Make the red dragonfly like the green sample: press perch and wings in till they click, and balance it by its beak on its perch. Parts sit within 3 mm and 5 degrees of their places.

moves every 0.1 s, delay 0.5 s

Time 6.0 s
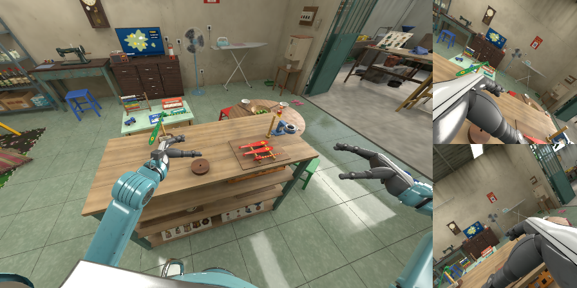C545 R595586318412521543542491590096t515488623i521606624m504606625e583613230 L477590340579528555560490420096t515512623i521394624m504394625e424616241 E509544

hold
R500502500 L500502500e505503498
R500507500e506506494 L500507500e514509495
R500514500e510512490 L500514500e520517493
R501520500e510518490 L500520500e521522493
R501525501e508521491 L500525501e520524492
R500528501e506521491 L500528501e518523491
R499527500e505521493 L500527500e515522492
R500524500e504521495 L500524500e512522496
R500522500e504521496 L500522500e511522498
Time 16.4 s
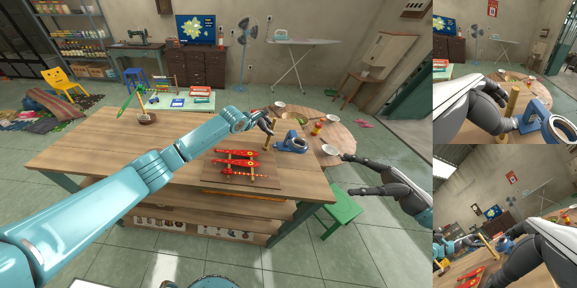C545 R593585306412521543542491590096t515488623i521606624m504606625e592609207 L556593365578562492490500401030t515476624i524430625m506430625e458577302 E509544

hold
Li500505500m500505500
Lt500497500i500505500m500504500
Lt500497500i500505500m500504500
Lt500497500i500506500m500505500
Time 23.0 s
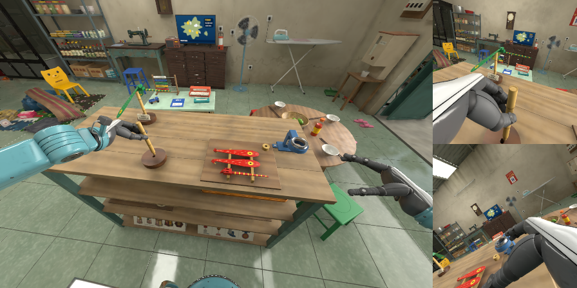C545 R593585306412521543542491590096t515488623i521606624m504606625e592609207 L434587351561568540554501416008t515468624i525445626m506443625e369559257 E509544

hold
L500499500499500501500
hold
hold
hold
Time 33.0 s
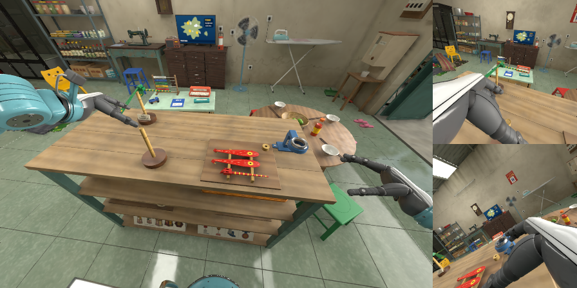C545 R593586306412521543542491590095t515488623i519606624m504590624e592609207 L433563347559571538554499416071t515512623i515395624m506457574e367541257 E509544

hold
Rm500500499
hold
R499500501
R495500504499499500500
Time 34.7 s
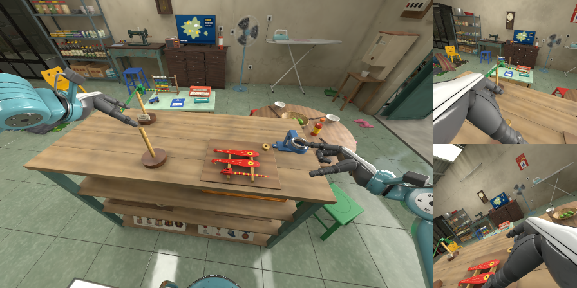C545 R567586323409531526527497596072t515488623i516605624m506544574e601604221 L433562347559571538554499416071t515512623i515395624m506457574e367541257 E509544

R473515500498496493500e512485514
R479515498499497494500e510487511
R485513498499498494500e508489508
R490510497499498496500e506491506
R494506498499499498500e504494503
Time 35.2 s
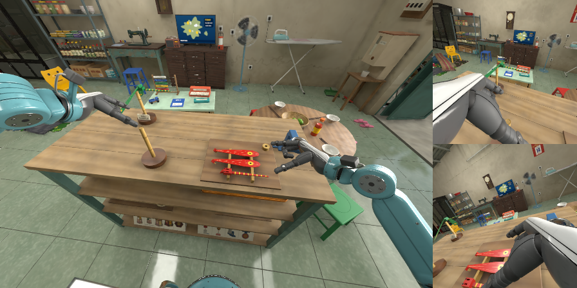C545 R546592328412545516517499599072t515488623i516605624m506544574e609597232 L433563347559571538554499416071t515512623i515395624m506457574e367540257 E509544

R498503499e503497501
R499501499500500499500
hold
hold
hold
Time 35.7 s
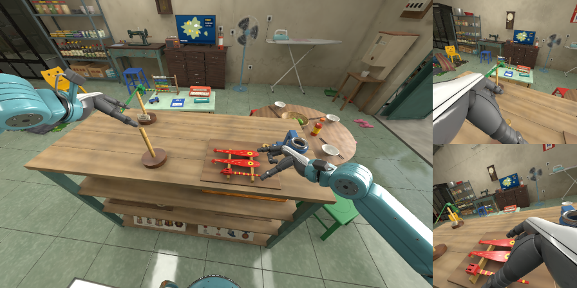C545 R539599327416553511513500599072t515488623i516605624m506544574e612592236 L433563347559571538554499416071t515512623i515395624m506457574e367541257 E509544

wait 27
Re500500500 Le500511502
Le502525505
Le505536509
L500501500500500500500e507540508
L500500500e511541510
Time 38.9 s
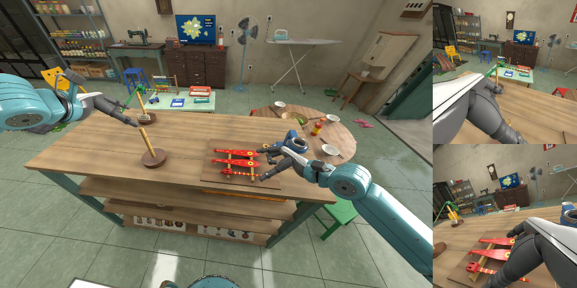C545 R539599326416553511513500599072t515488623i516605624m506544574e613591236 L433563347559571538554499416071t515512623i515395624m506457574e367541257 E509544

Le514541512
Le516538513
hold
L500500500
hold
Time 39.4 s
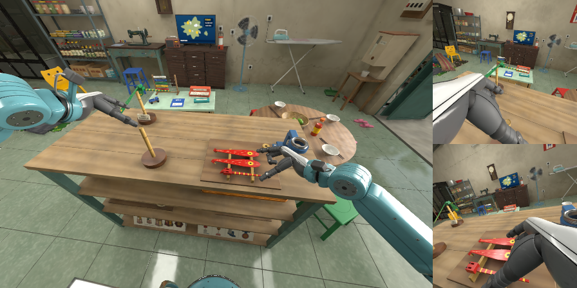C545 R539599326416553511513500599072t515488623i516605624m506544574e613591236 L433563347560571538554499416071t515512623i515395624m506457574e370558261 E509544

hold
hold
hold
hold
hold
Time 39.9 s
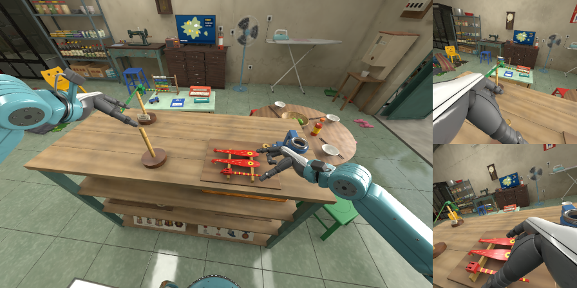C545 R538599326416553511513500599072t515488623i516605624m506544574e613591236 L433563347559571538554500416071t515512623i515395624m506457574e374568264 E509544

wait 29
R497502501t500503501i500497501 L507504502502504502500t500492501i500504501
R494504501t500509501i500492501 L515507503504509504500t500486501i500510501
R493505501t500511501i500489501 L521510504505512505500t500484501i500513501
R493505501t500511500i500488500 L523511505506513505500t500487500
R493504501t500511500i500487500 L525513506507514506500t500487500i500509499
R492505501t500512500i500487500 L527514506507516506500t500486500i500510500
R493505501t500514500i500487500 L528514506507516507500t500487500i500511500
R493505500t500512500i500494500 L528513506507516507500t500489500i500512500
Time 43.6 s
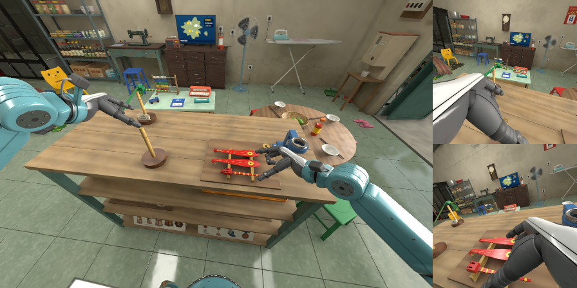C545 R537600326416553511513500599063t515494624i516599625m506544574e611593237 L438565348560572536547505412057t515502624i515404626m506457574e375569265 E509544

R493504500t500504500i500495500 L528513506508516507500t500491500i500512500
R493504501t500502500i500497500 L527514506508516506500t500503500i500503500
R494504501t500502500 L527516506507515506500t500497499i500505499m500500499
R494503501t500503500 L528518506507515506500t500501500i500503500m500499500
R495503500t500505499i500494499m500500499 L528521506507516507500t500496500i500505500
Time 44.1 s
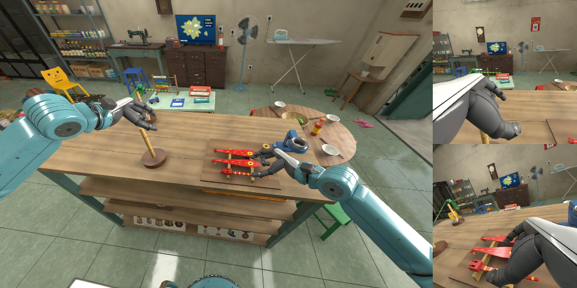C545 R533602327416553511513500599034t515512624i516579625m506544574e608595238 L451572350560575528521520404029t515482624i515420626m506457574e380575269 E509544

R495503501t500501500i499499500m499500500 L528523505507516507500t500497500
R495504501t500505500i500495500m500500499 L528524505507516506500t500499500
R495503501t500499501i500502501m500500501 L527524506507515506500t500493499i500507498m500501498
R496503500t500499500i500502500 L526523506507515506500t500499500i500501500m500501500
R496503500m500500501 L525523505507514506500t500498500i500503500
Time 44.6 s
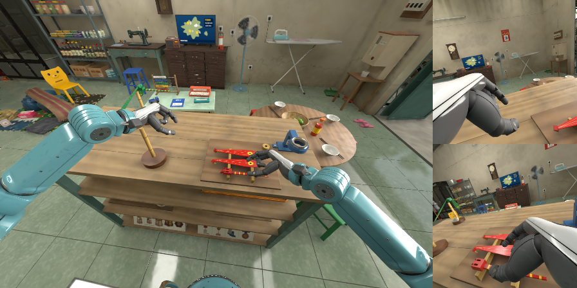C545 R530604327416553511513500599027t515517624i516576625m506544574e606597238 L466580353558579522490533406020t515478624i515430625m506456574e386580275 E509544

R496502500 L523521504506513506500t501494499i501507499m500500498
R496502500 L521519504505512505500t500501500i500498500m500499500
R497502500 L519516504505510504500
R497502501 L516514503504509504500t499504501i499494501m500500502
R498501501 L513512502504508504500
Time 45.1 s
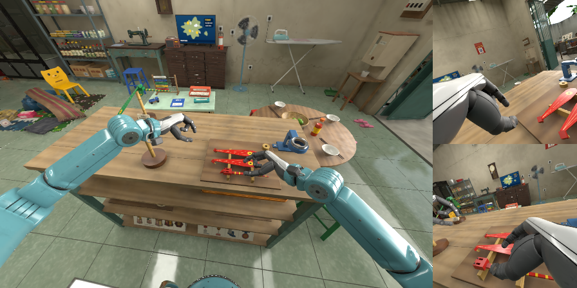C545 R527606328416553511513500599025t515519624i516574625m506544574e604599239 L480593356554583516460542418012t515473624i516435625m506457574e394583281 E509544

R498501500 L511510502503506503500
R498501500 L509507502502505502500
R498501500 L506505501502504501500
L503503501
hold
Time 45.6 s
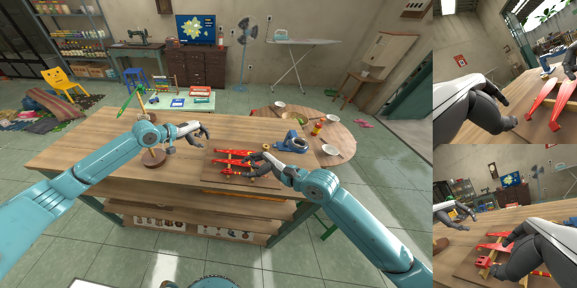C545 R525607328416553511513500599026t515519624i515575625m506544575e602600239 L490602357549586514442544432014t515474624i516433625m506456574e401584287 E509544

hold
hold
R490505499t500501500 L504508499499500500500
R482509498501500501500t500508499i500494499m500500499 L508517499498500501500
R480511499t500502500i500499500m500500499 L509519500
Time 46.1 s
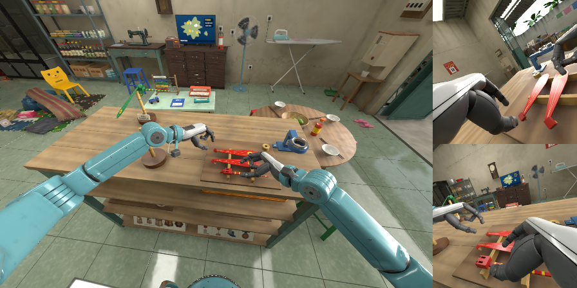C545 R525607328416553511513500599026t515519624i515575625m506544575e602600239 L493605358548587514436545437015t515474624i515432625m506457574e403584288 E509544

R484510501t500504500i500497500 L508515502499500500500
R488508501t501512498i501489498m500500498 L507512502
R491506501t500501500i500498500m500500501 L505509501
R494504501t499496501i499502501m500500501 L503506500
R496502500t499493501 L502503500
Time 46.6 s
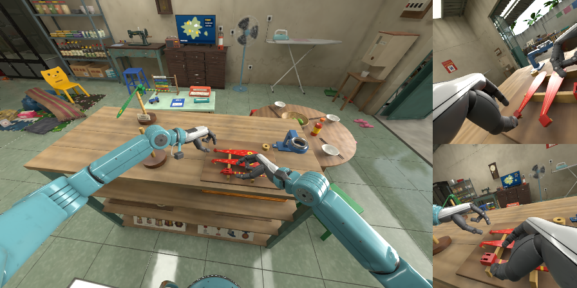C545 R519610328416552511513500599020t515523624i516572625m506544574e597603239 L496610358547587512436543437015t515474624i515432625m506457574e406586288 E509544

hold
Ri500501500
Ri500501500
hold
hold
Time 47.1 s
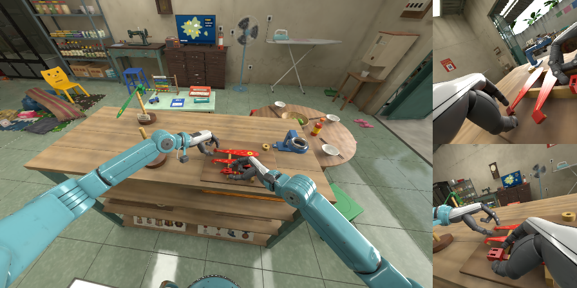C545 R515613328416552511513499599019t515523624i515571625m506543574e593605240 L498614358547587511436543436015t515474624i515432625m506457574e408588288 E509544

Rt501505500i500495500 Lt500494500i500505500
hold
Rt500504500i500495500 Li500505500
Rt500503500i500494500 Lt500496500i500505500
Rt500503500i500495500 Lt500496500i500505500
Rt500499500i500494500 Lt500496500i501505500
Ri500494500 Lt500499500i500501500
Ri501494500 Lt500494498i501506498m500500499
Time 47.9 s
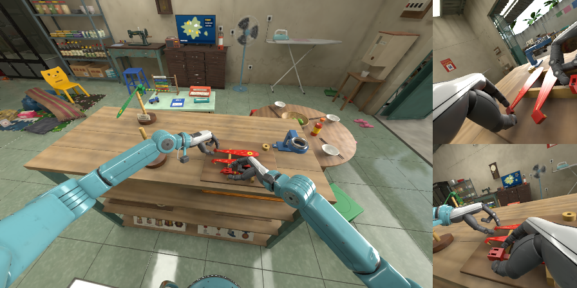C545 R515613328416552511513499599014t515527624i516567626m506544574e593605240 L498614358547587511436543436007t515469624i515437625m506457574e408588288 E509544

Rt500505499i500495498 L500501500t501488496i502512496m500500497
Rt501513497i501491496m500500497 Lt502484494i503516494
Rt501515497i501490496 Lm500500497
Rm500500497 L500500500t501485495i502516494m500500497
Rt501513497m500500497 Lm500500497
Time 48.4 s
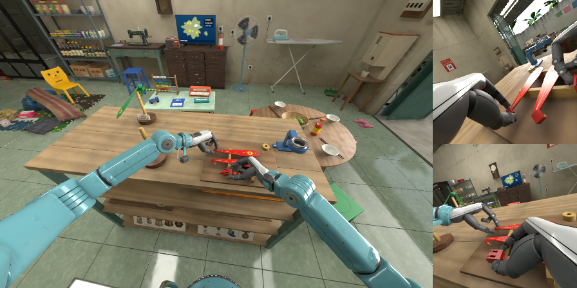C545 R515613328416552512513499599012t515525624i516560626m506544574e593605240 L498614358547587511436543436003t515467625i516441626m506457574e408588288 E509544

Rm500500497 Lm500500497
Rt501512497m500500497
Lt502485495m500500497
Rm500500497
Lm500500497
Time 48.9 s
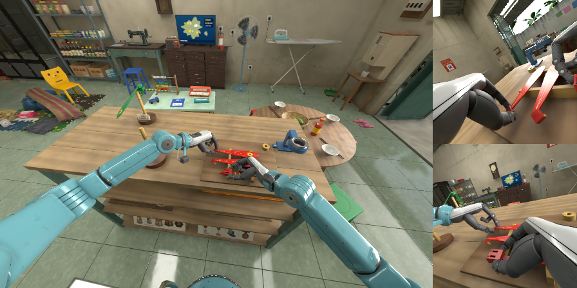C545 R515613328416552511513499599009t515528624i516560625m506544571e593605240 L498615358547587511436543436001t515465624i516442625m506456570e408588288 E509544

hold
R500499501m500500497 L500499500m500500497
R500491501500501499500 L500490500
R501479502501502498500 L501477499
R501476502503505496500m500501499 L503469497498498500500
R502481504506508493500 L505470494495494499500
R503487505507511491500 L506476493492490497500
R503490506508513490500 L507482494490487496500
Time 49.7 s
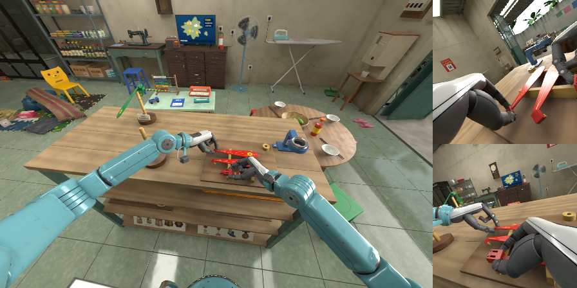C545 R515613328416553511513500599009t515528624i516560625m506544565e593605240 L498614358547587511436543436001t515465624i516442625m507456564e408588289 E509544

R503491507509514489500 L506485496488486496500
R503492507509513489500t501515496i502487496 L505486497488485496500
R503492507508513489500t501513496i502489496m500500499 L505486497488485496500
R503492506508514489500t501512497 L505488497489485496500
R503492507509514489500t501512497i502488496e482504502 L505487497489485496500
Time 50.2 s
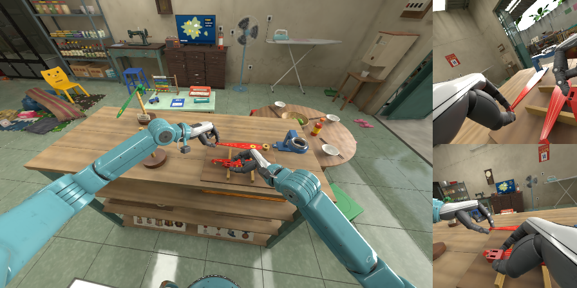C545 R516603331425560527526489596010t515528624i516560625m507545563e586608241 L500601356549587509444539427001t515465624i516442625m507456563e409586290 E509544

R503492507509513489500e489500507 L505487496488485496500
R503492508509513489500t501511497i501489496e493497511 L505486497488485497500
R503493507508514490500e493496513 L505487497488486497500
R503493507509514490500e491497513 L505487496489486496500
R502493508509513489500i502489497 L505487496489485496500
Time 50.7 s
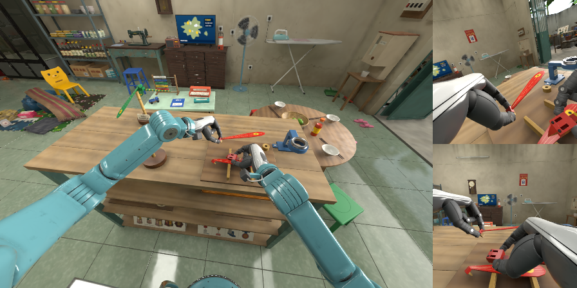C545 R519599335447567553544468584009t515528624i516560625m507545562e574612241 L503593354553585505469524408001t515465624i516442625m507456563e416589292 E509544

R502493508508513489500 L505487496489485497500
R502493508508513490500 L505487497489486497500
R502494507508512490500 L505489497489487497500
R502495506507511491500 L506490497490489497500
R502496505506509492500 L507493498492490497500
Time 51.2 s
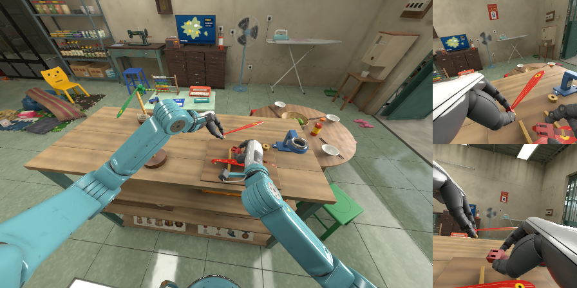C545 R522595340475564573554447565009t515528624i516560625m507545562e570611247 L506586352558582501496505400001t515465624i516442625m507456563e425588295 E509544

R501496505505508493500 L509496499493491498500
R502496505505507494500 L512502500495493499500
R501497505504506496500 L516507500497496499500e510496503
R501498503503505497500 L516509501e503494504
R500498502502504497500 L512508502e500494503
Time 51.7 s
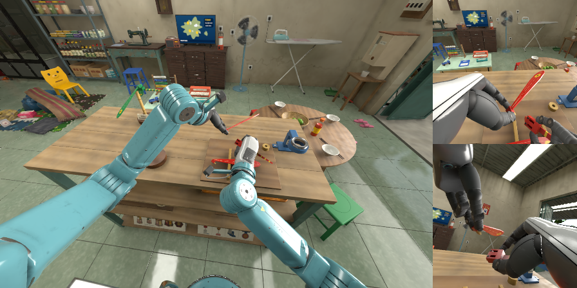C545 R524592344503556583555430545009t515528624i516560626m507545562e561610250 L509580350562578500519485403001t515465624i516442625m507456563e434586299 E509544

L507506501e500497502
R500500501501501499500
hold
hold
hold
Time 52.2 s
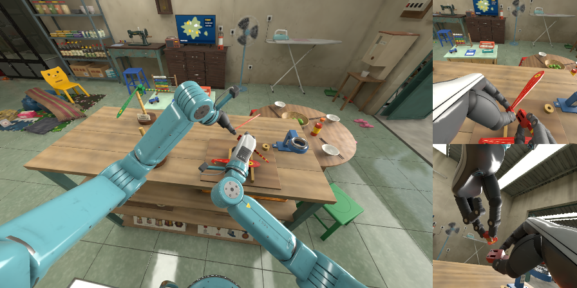C545 R525590346518549586553422534009t515528624i516560626m507545562e558609253 L516582350564577501527478406001t515465624i516442625m507456563e439583301 E509544

L502501500500498499500
L503503500500497497500
L503504499501496497500
L502503499501496498500
L503502499501497498500
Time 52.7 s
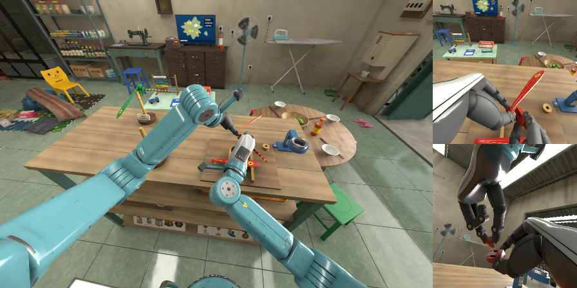C545 R525590347520547586552421532009t515528624i516560626m507545562e558609253 L517583350564577501527478406001t515465624i516442625m507456563e438583301 E509544

L502502499500498498500
L501501500
hold
hold
hold
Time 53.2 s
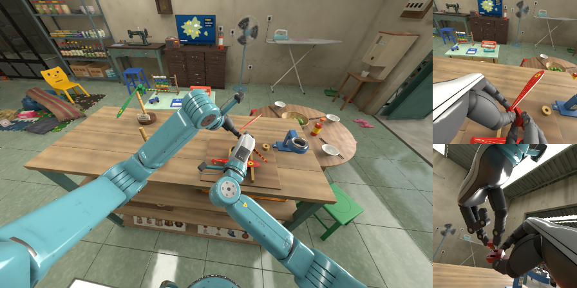C545 R525590347519547586552421532009t515528624i516560626m507545562e558609253 L518585350567574505531478408001t515465624i516442625m507456563e440586299 E509544

L500500500501500500500
L500501500502500500500
L501502500
Rt502511497 L501502500
L502502500e498498501
L502501500e496496502
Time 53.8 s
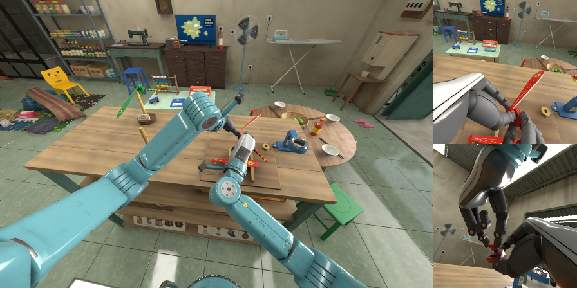C545 R525590347519547586552421532009t515528624i516560626m507545562e558609253 L519585350568573506532478408001t515465624i516442625m507456563e440586299 E509544

Le497497502
hold
hold
hold
L502501500500501501500
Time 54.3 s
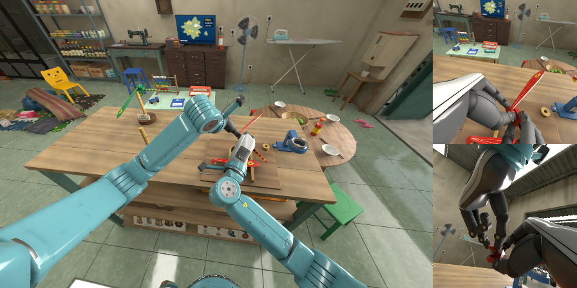C545 R525590347519547586552421532009t516528624i516560626m507545562e558609253 L520586350568573507532479408001t515465624i516442625m507456563e439586299 E509544

L503501500
L503501500500501501500
L502501500
hold
L501501500
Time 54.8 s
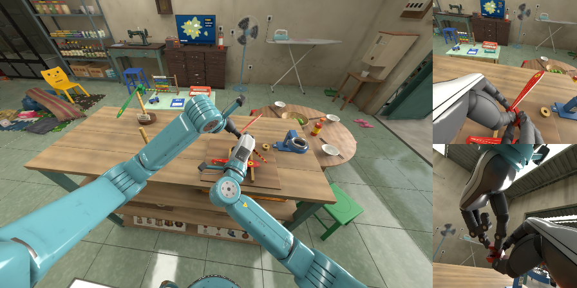C545 R525590347519547586552421532009t516528624i516560626m507545562e558609253 L520586350567574507532479408001t515465624i516442625m507456563e439585299 E509544

Lt503486495m500499500
hold
hold
hold
Lt501491497i502511496
Lt500498499i500503499
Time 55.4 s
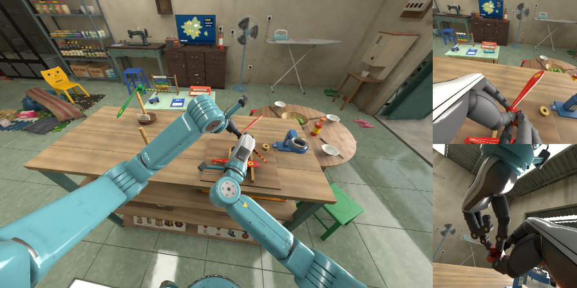C545 R525590347519547586552421532009t516528624i516560626m507545562e558609253 L521586350567574506531480407001t515465624i516442625m507456563e440585300 E509544

Lt500501500i500499500
Lt500501500i500498500
Lt500502500i500498500
Lt500502500i499498500
Lt500506500i499493500m500500502
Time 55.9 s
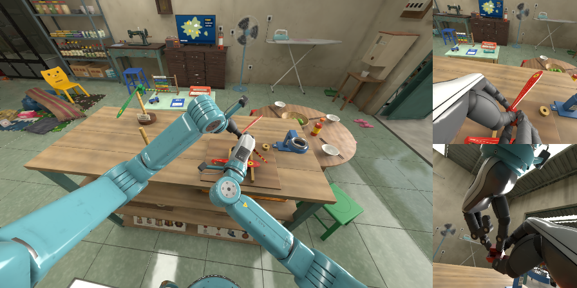C545 R525590347519547586552421532009t516528624i516560626m507545562e558609253 L521586350567574506531480407002t516466624i516441625m507455563e440585300 E509544

Li500494500m500500504
Lm500501504
Lm500501507
Lm500500504
Lm499499504
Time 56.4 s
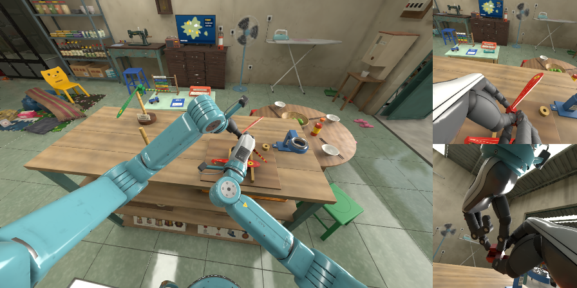C545 R525590347519547586552421532009t516528624i516560626m507545562e558609253 L521586350567574506531480407008t516469624i515437626m507455563e440585300 E509544

L496497500m499500502
L487488499m500500502
L476484497499499500500m500500502
L466495494495497499500m500500502
L459511493491495499500
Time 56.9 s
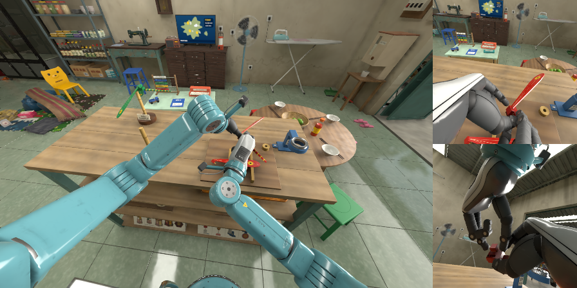C545 R525590347519547586552421532009t516528624i516560626m507545562e558609253 L521586350567574506531480407014t516473624i515432626m507456571e440585300 E509544

R500500500 L458524492489494499500e468512485
L460529492489493499500m500500501
L464528492490494499500
L468525493491495499500
L473523495492495499500
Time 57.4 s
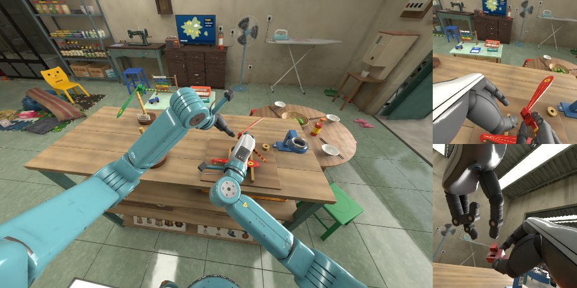C545 R525590347519547586552421532009t516528624i516560626m507545562e558609253 L507584348567574504535473410014t516473624i516432626m506456574e431586298 E509544

L479522496493495499500
L489521496495497500500
L498518497497498500500
L504513499
L506509499
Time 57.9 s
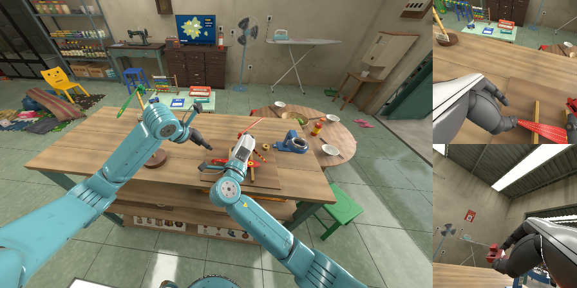C545 R525590347519547586552421532009t516528624i516560626m507545562e558609253 L489598345569573499543458420014t516473624i516432626m506456574e417592289 E509544

L504504500
hold
hold
L507507500
L514514501499501500500
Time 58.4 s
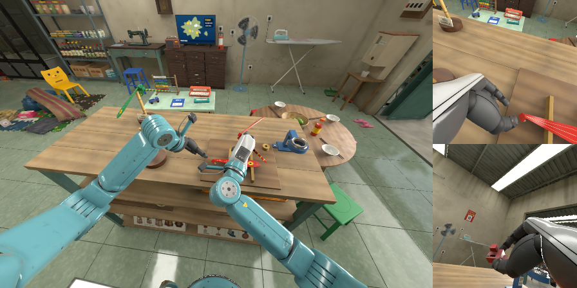C545 R525590347519547586552421532009t516528624i516560626m507545562e558609253 L488606343569572498546454424014t516473624i516432626m506456574e416596285 E509544

L516517500
L513514500
L510511499
L507508500
L505505500
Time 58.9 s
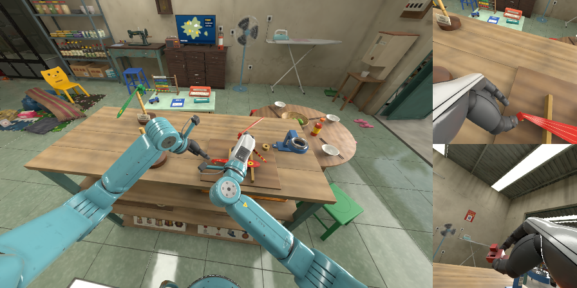C545 R525590347519547586552421532009t516528624i516560626m507545562e558609253 L491609343569572497545453424014t516473624i516432626m506456574e418597285 E509544

L503503500
hold
hold
hold
Lt500496501i500506500
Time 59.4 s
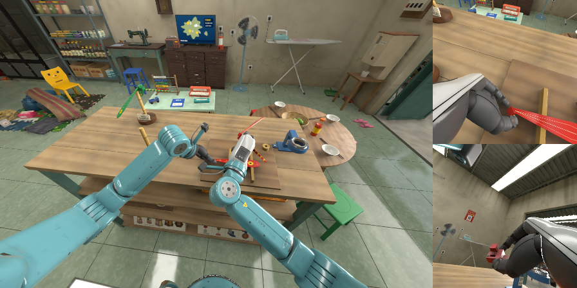C545 R525590347519547586552421532009t516528624i516560626m507545562e558609253 L496615343569572496545453424014t516473624i516432626m506456574e421598284 E509544

hold
Lt500496500i500506500
Rt500511497 Lt499494500i500506500
Lt499494500i500506500
Li501507500
Lt501497498i501505498
Lt501491497i502511496m500500498
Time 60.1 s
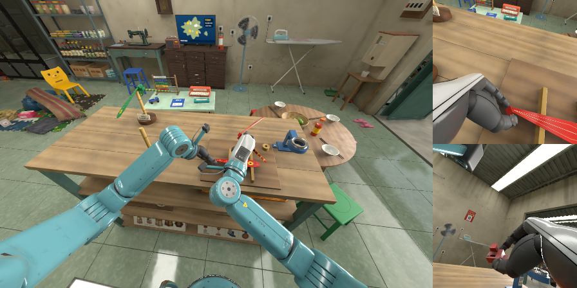C545 R525590347519547586552421532009t516528624i516560626m507545562e558609253 L496615343569572496545453424008t516470625i516437626m506456574e422599284 E509544

Lt502484494i503515493m500500497
Lt502483494i503515494m500500497
Lt502482494i502515494m500500497
Lt502483494m500500497
Lt502484495m500500497
